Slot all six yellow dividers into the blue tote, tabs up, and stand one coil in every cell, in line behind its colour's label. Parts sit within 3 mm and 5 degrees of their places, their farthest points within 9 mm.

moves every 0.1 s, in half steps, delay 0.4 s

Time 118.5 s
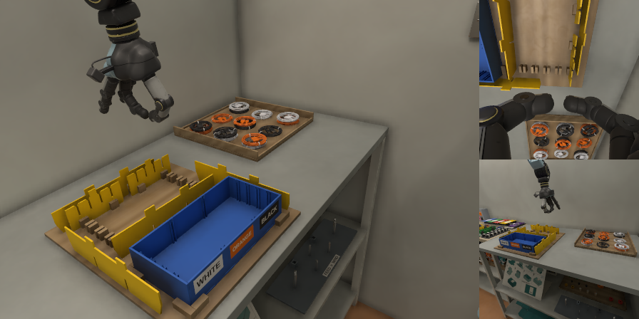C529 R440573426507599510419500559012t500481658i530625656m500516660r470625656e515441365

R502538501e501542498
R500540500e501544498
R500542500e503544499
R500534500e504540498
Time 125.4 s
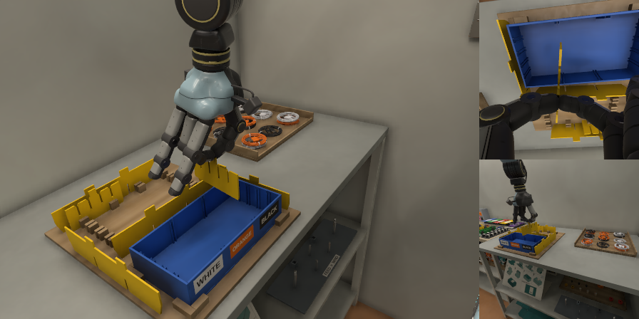C529 R480578386491599508434500425000t500489658i530606672m500507661r470606672e560424352

hold
hold
hold
hold
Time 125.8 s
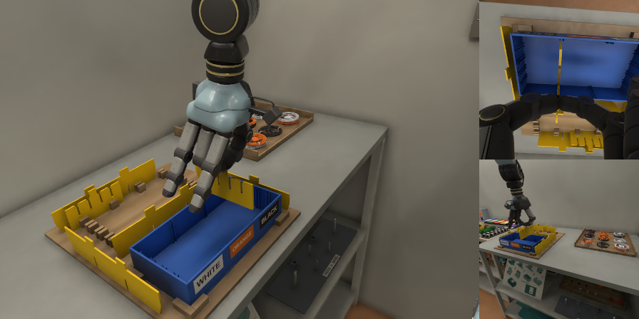C529 R482583383490599507441500419000t500489658i530606672m500507661r470606672e559425353

R500502500498500499500
R500506500
R499512497498502499500
R499514497
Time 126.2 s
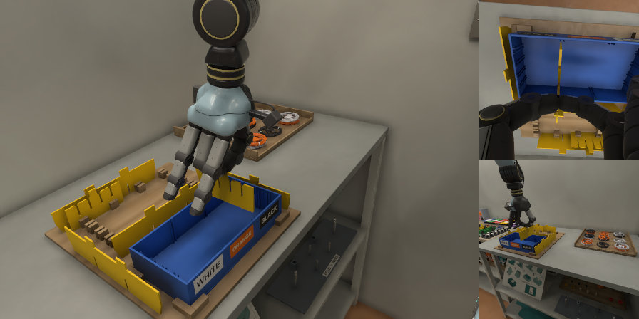C529 R482583383490599507441500419000t500489658i530606672m500507661r470606672e559426354

R499516497
R500514500501500498500
R500512500
R500506500
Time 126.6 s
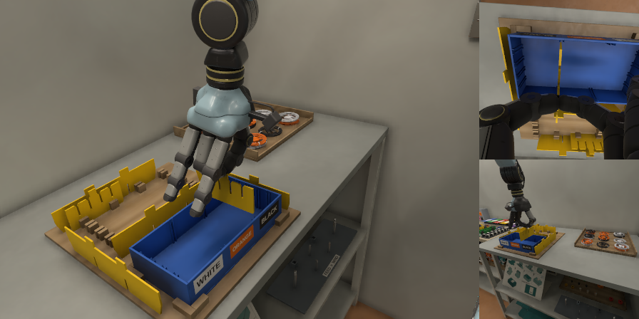C529 R482585383491599506440500420000t500489658i530606672m500507661r470606672e558426355

hold
hold
hold
R501506498
